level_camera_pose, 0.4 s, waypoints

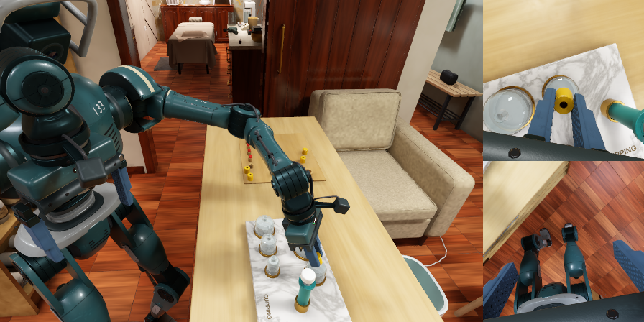R -216 306 286, 0 100 0, -48 0 -88, 110. L 173 543 404, 36 92 -16, -42 1 -91, 20. Base. Camera 637, 0 57 82, 100 0 0
R446576322500600500452500412110 L543636351536592484458501409020 B500500500

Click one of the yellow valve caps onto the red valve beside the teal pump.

R446577321500600500452500412110 L545637350520598493458502409010
